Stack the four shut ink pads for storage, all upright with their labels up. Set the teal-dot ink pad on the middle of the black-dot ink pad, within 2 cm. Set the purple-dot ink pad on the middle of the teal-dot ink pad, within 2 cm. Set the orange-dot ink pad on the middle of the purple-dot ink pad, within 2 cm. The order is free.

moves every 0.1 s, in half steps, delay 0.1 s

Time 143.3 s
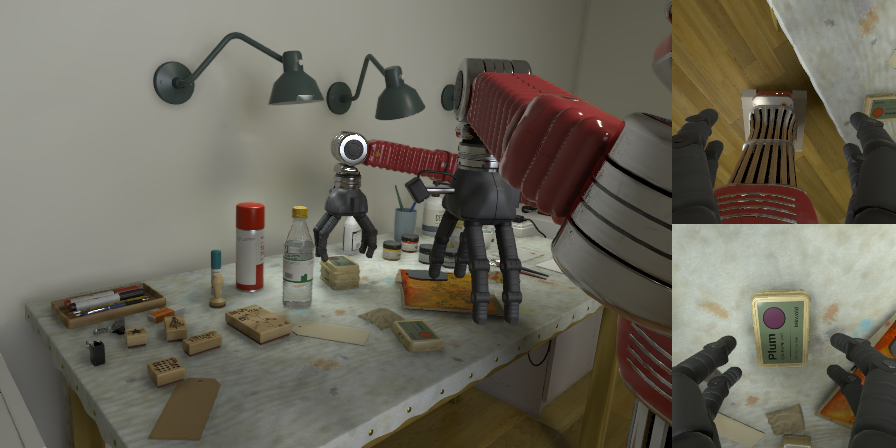C513 R510578523500600501592499539097t519443647i518556647m482556647r482443647e589532537 L545552397500600500485500599126t518574647i518426647m482426647r482574647e549512318

R550494406503508499500r500497500
R548498405503506499500
R549500404504506500500
R551502405503508502500
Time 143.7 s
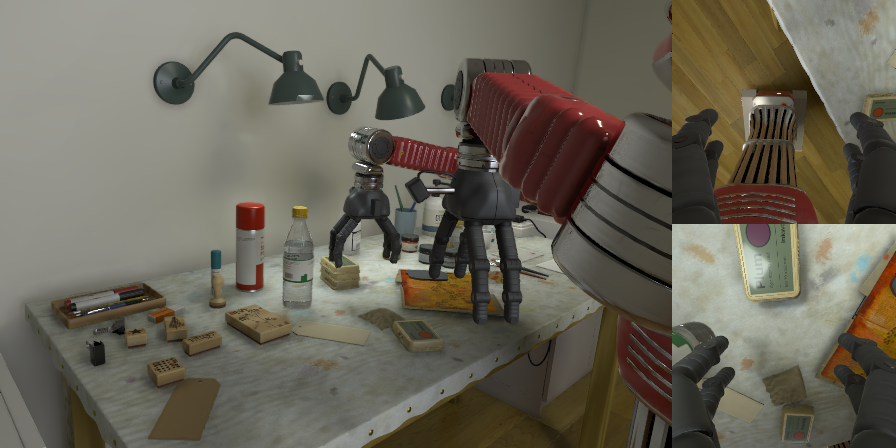C513 R520576503499600504594499534109t519437647i518562647m482562647r482437647e592532538 L545552397500600500485500599126t518574647i518426647m482426647r482574647e549512318

R550502406502508501500
R551502405502508501500e467502490
R548502405503508499500e458500489
R548500410503506499500
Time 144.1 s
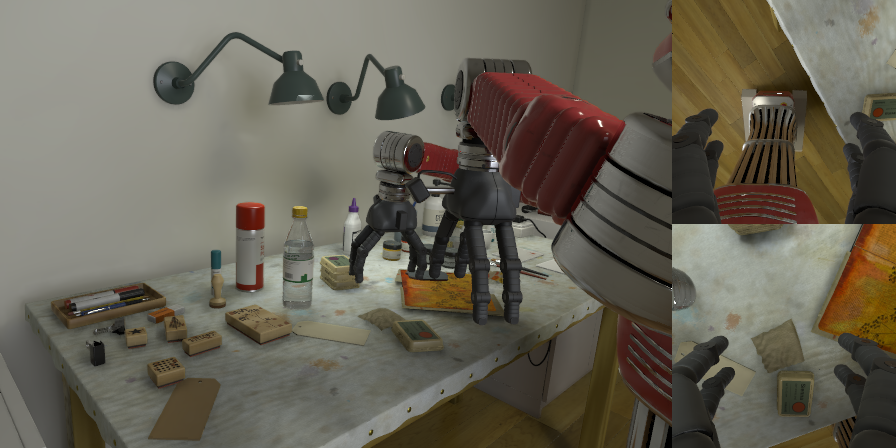C513 R530577483498600507596500529109t519437647i518562647m482562647r482437647e588532537 L545552397500600500485500599126t518574647i518426647m482426647r482574647e549512318

R543500418503506499500
R536500433502504501500
R525500452
R517498471500502500500
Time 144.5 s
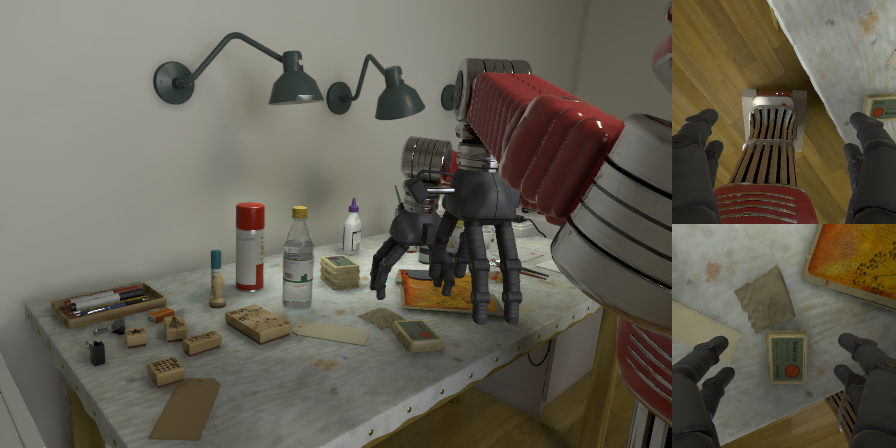C513 R539577466498599510597500525109t519437647i518562647m482562647r482437647e576533532 L545552397500600500485500599126t518574647i518426647m482426647r482574647e549512318

R508498486
hold
hold
hold
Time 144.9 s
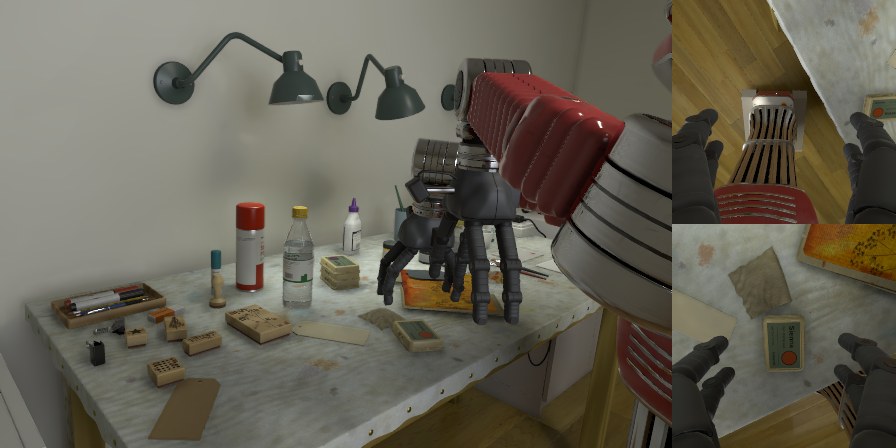C513 R541578461498599510597500524109t519437647i518562647m482562647r482437647e573533530 L545552397500600500485500599126t518574647i518426647m482426647r482574647e549512318

R503512495t500506500i500496500m500497500r500504500
R503528490t500510500i500493500m500493500r500507500
R503546488t500512500i500490500m500490500r500510500
R503558488t500509500i500489500m500489500r500511500
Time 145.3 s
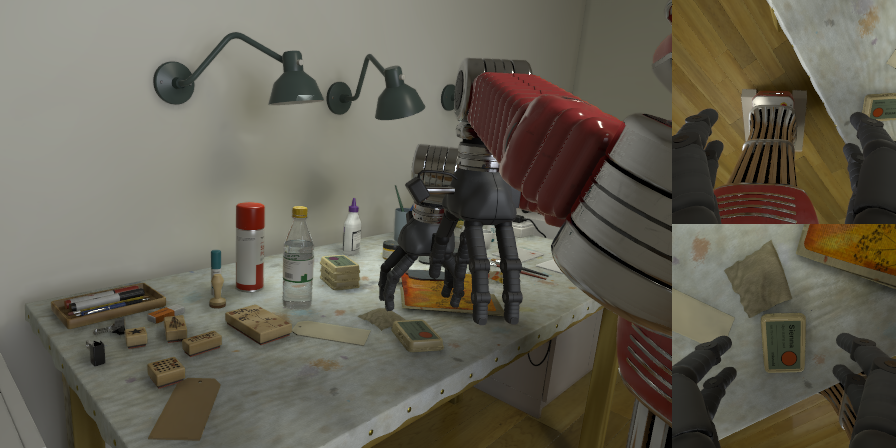C513 R542580461498599510597500524104t519440647i518560647m482561647r482439647e572534530 L545552397500600500485500599126t518574647i518426647m482426647r482574647e549512318

R504556493i500489500m500489500r500511500
R502546497t500503500i500489500m500489500r500511500
R503534499t500504500i500489500m500489500r500511500
R502522501t500506500i500488500m500489500r500512500
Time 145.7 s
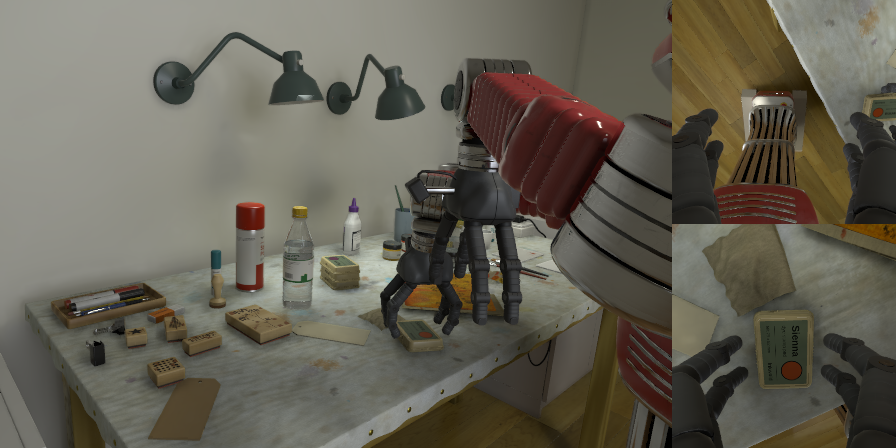C513 R542593459498599510597499524078t519451647i518546647m482546647r482454646e572539529 L545552397500600500485500599126t518574647i518426647m482426647r482574647e549512318

R502510501t500508500i500495500m500495500r500505500
Rt500508500i500499500m500495500r500505500
Rt500504500i500501500m500495500r500500501
Rt500499500
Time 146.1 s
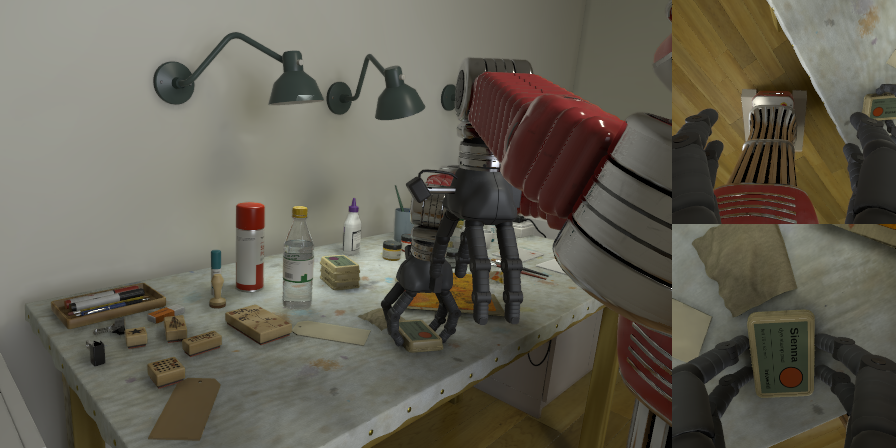C513 R542596459498599510597500524063t519459647i518539647m482541646r482459646e572539530 L545552397500600500485500599126t518574647i518426647m482426647r482574647e549512318

hold
Rm500495500
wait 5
Rt500504500i500494500m500494500r500506500
Rt500511499i500485498m500485498r500515498
Rt500517497i500476495m500476495r500524495
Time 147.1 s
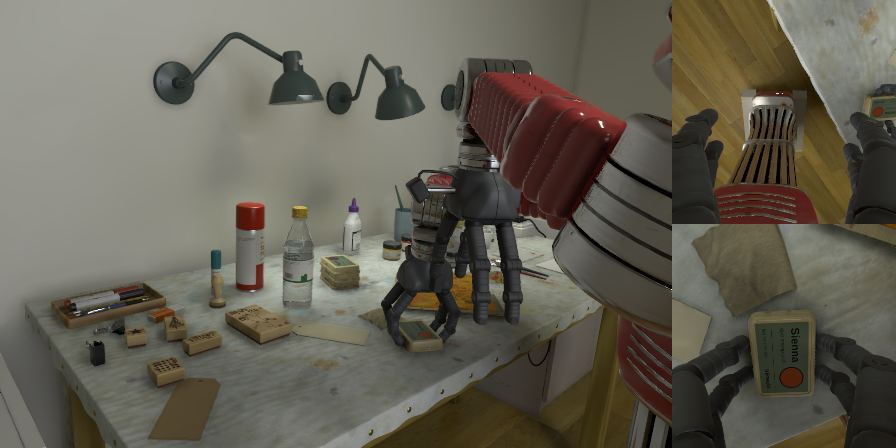C513 R542596459497600509597500524064t519459647i518539647m482540646r482459646e573539530 L545552397500600500485500599126t518574647i518426647m482426647r482574647e549512318

Rt500517497i500475494m500475495r500526495
R502500501
R502486501r500524496
R501466503i500476495
R498436508500498500500
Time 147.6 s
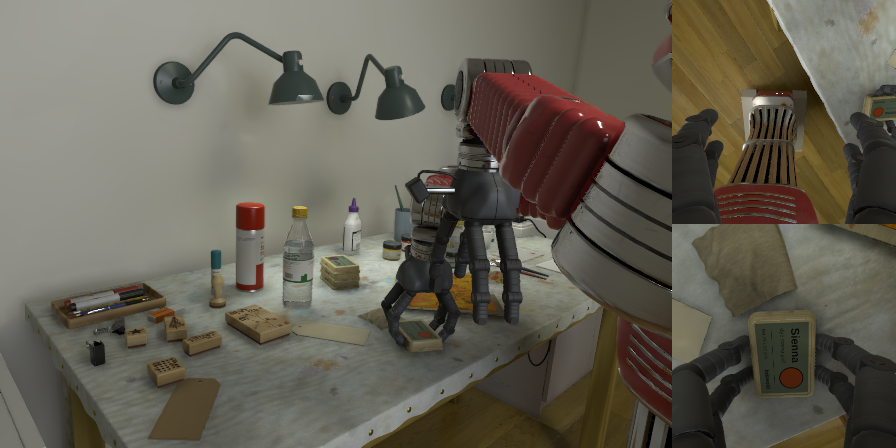C513 R542595459498599510597500524060t519461646i518537646m482538646r482462646e572539530 L545552397500600500485500599126t518574647i518426647m482426647r482574647e549512318

R491414520
R479418544500496500500
R468434567500494500500
R461456584500494500500
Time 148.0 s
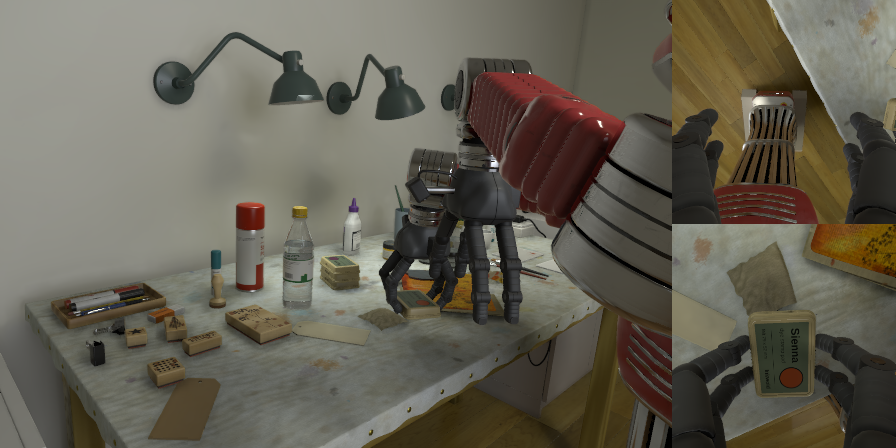C513 R539580463497600510597500526060t519461646i518537646m482538646r482462646e575535531 L545552397500600500485500599126t518574647i518426647m482426647r482574647e549512318

R456476592500494500500
R454490596502494501500
R454496596502494501500
R455498594502494501500
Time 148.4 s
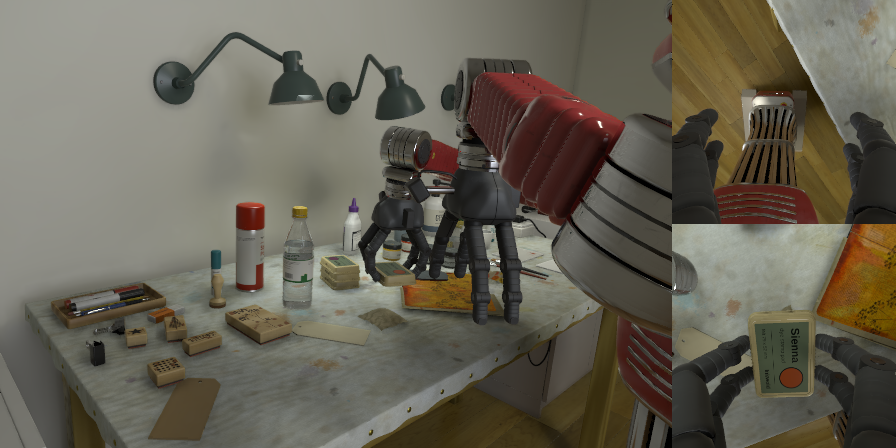C513 R531574480498600509596500530060t519461646i518537646m482538646r482462646e586532536 L545552397500600500485500599126t518574647i518426647m482426647r482574647e549512318

R456498592502494501500
R461498579
R469498565502496501500
R477496547
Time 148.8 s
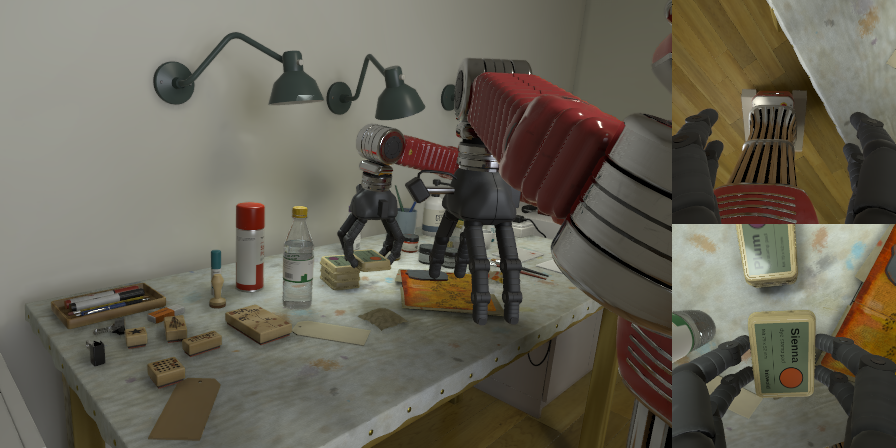C513 R520574502497600509594499534060t519461646i518537646m482538646r482461646e591532538 L545552397500600500485500599126t518574647i518426647m482426647r482574647e549512318

R486496529
R495498513500498500500
R500498504
hold
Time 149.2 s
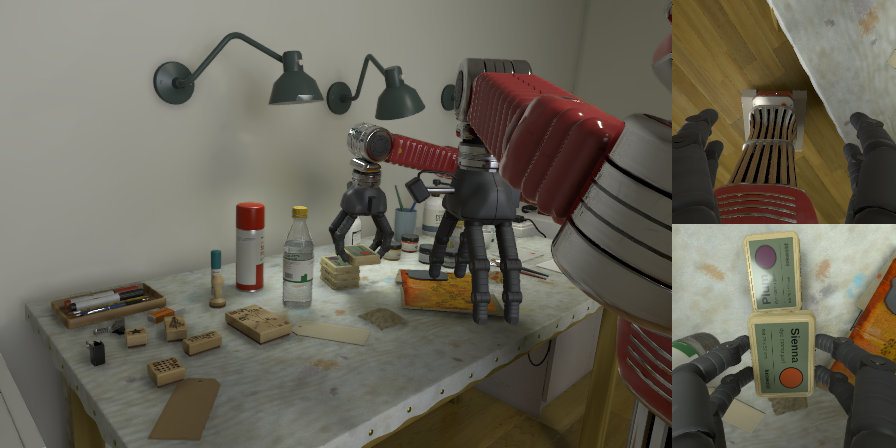C513 R516574509497600509593499536060t519461646i518537646m482538646r482462646e591532538 L545552397500600500485500599126t518574647i518426647m482426647r482574647e549512318

hold
R495496513
R485496530
R476500549499496502500
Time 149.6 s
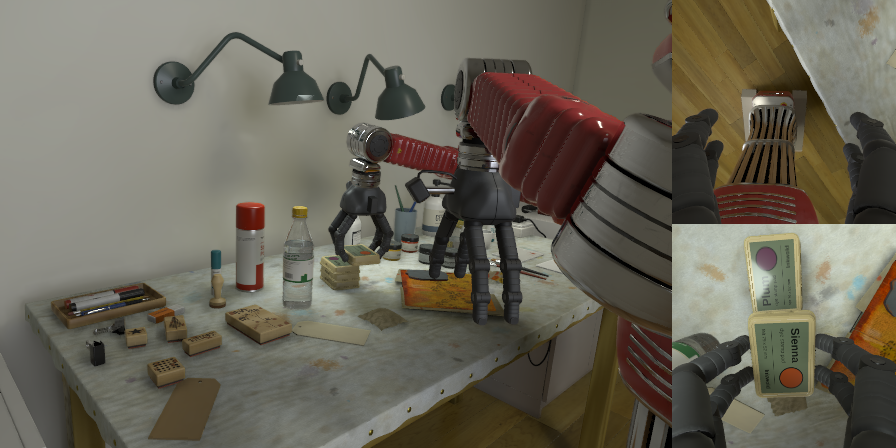C513 R516574510497600510593499536060t519461646i518537646m482538646r482462646e591532538 L545552397500600500485500599126t518574647i518426647m482426647r482574647e549512318

R471504562
R473508563502496501500
R473512554
R480520539
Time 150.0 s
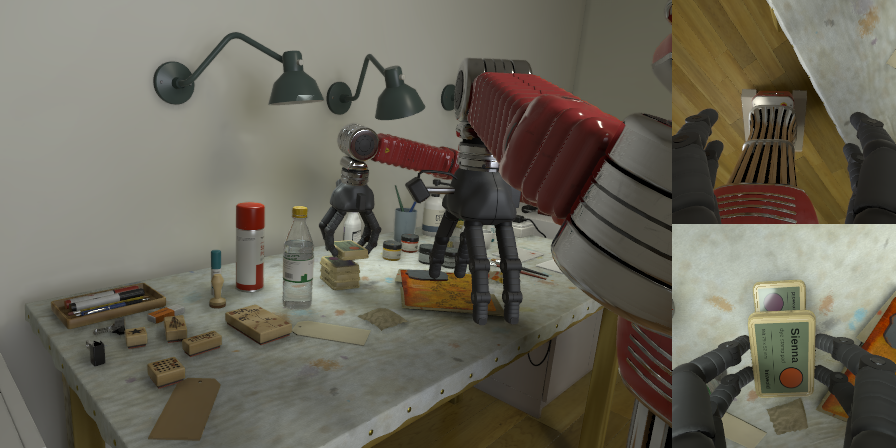C513 R510576522497600509592500538060t519461646i518537646m482538646r482461646e590532537 L545552397500600500485500599126t518574647i518426647m482426647r482574647e549512318

R488526525
R496522511
R500516504
R502508501
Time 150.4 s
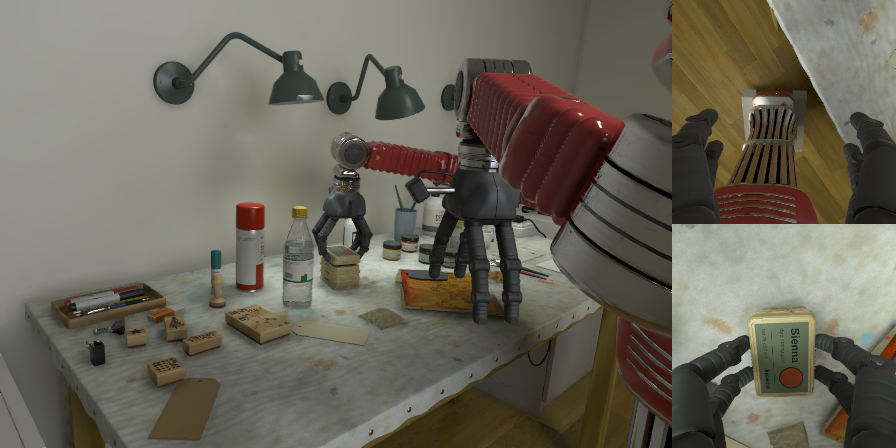C513 R507580528497599509592499539060t519461646i518537646m482538646r482461646e589533537 L545552397500600500485500599126t518574647i518426647m482426647r482574647e549512318

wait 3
R503498499t500508499i500488498m500488499r500512499
R502496501t500499500i500499500m500499500r500501500
Ri500501500m500501500r500499500
hold
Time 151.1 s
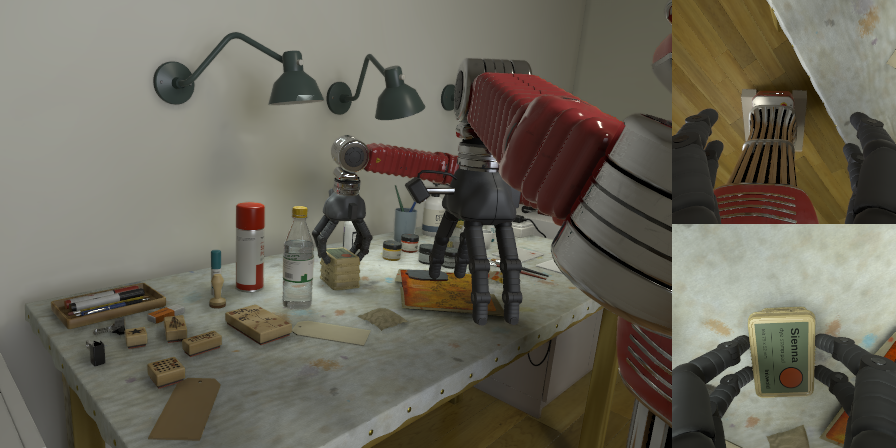C513 R507582529496599510592500538062t519459647i518538646m482539646r482460646e589533537 L545552397500600500485500599126t518574647i518426647m482426647r482574647e549512318

R501496498t500499500i500501500r500499500
R503494499m500501500
R503480499t500495500i500505500m500505500r500495500
R505462499t500493500i500509500m500509500r500492500
R520444486t500490500i500511500m500511500r500490500
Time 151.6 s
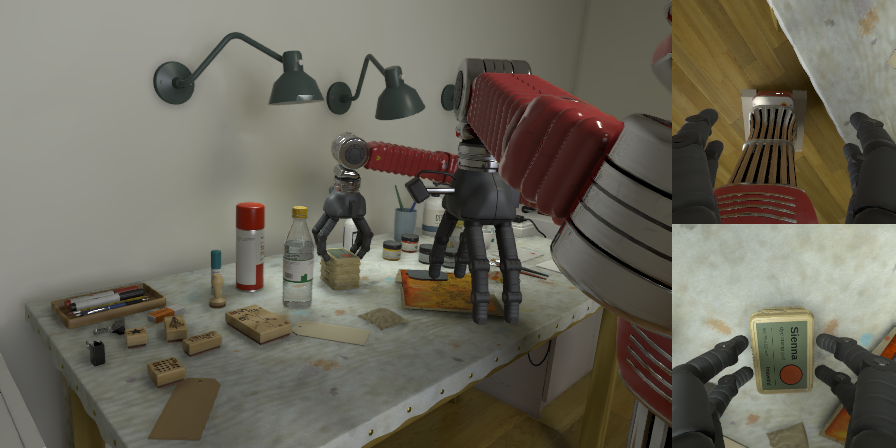C513 R507579528496599510592500538069t519456647i518542647m482542646r482457646e589533537 L545552397500600500485500599126t518574647i518426647m482426647r482574647e549512318

R542438471t500490500i500512500m500511500r500489500
R562452457t500490500i500512500m500511500r500489500
R576468449t500489500i500512500m500511500r500489500
R572484452t500489500i500511500m500512500r500489500
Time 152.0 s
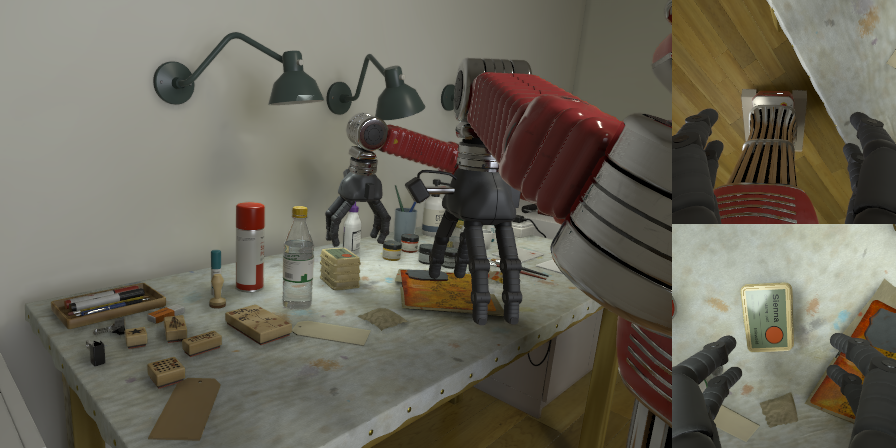C513 R517569521496599510592500539097t519443647i518556647m482556646r482444647e594531538 L545552397500600500485500599126t518574647i518426647m482426647r482574647e549512318

R564488458t500490500i500511500m500512500r500489500
R545492470t500489500i500511500m500511500r500489500
R530494480t500494500i500509500m500508500r500491500
R513496489t500496500
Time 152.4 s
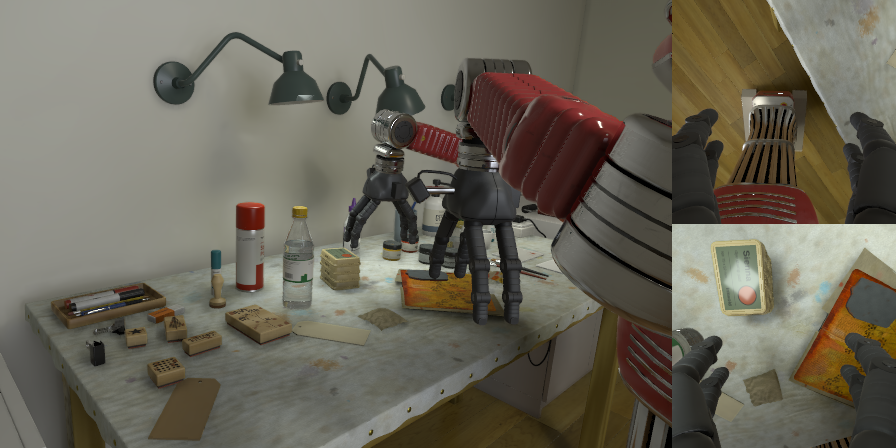C513 R528567514496599510592500538122t519430647i518569647m482569646r482431647e603528540 L545552397500600500485500599126t518574647i518426647m482426647r482574647e549512318

hold
Rt500499500
hold
hold
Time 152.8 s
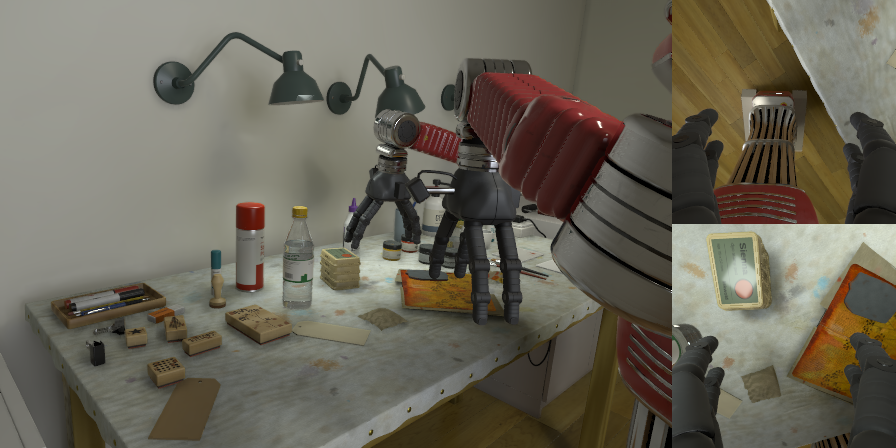C513 R529567513496599510592500538126t519426647i518574647m482574646r482426647e604528540 L545552397500600500485500599126t518574647i518426647m482426647r482574647e549512318

hold
R502498501
hold
hold
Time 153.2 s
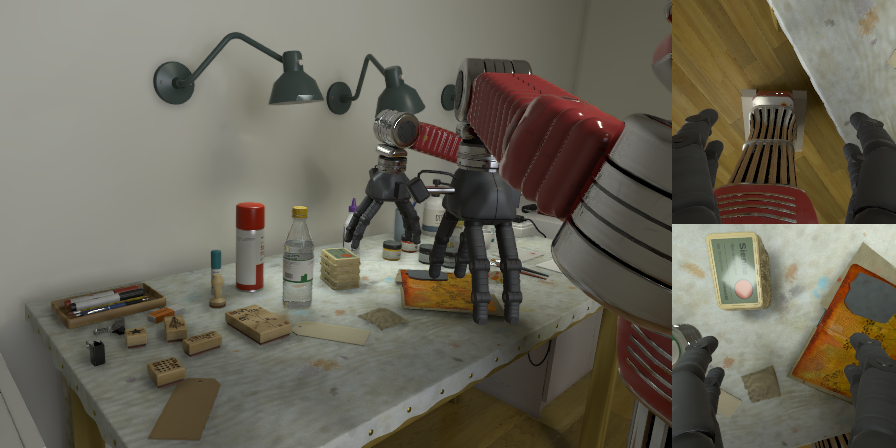C513 R529567513496599510592500538126t519426647i518574647m482574646r482426647e604528540 L545552397500600500485500599126t518574647i518426647m482426647r482574647e549512318

hold
hold
hold
hold
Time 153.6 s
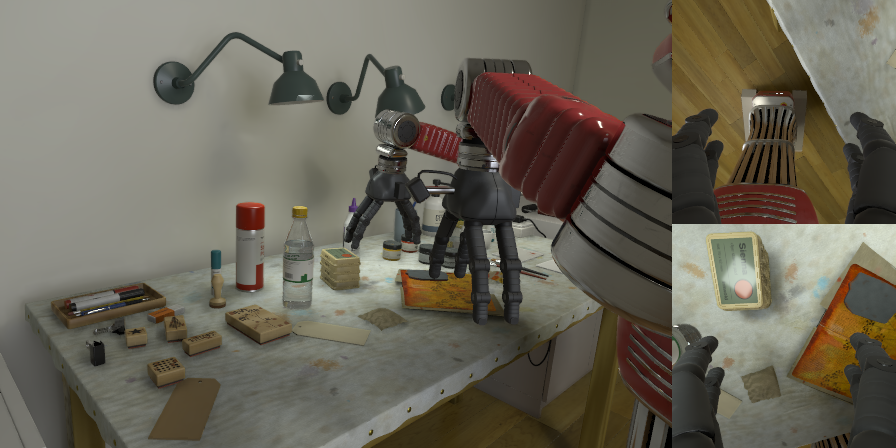C513 R529567513496599510592500538126t519426647i518574647m482574646r482426647e604528540 L545552397500600500485500599126t518574647i518426647m482426647r482574647e549512318

done
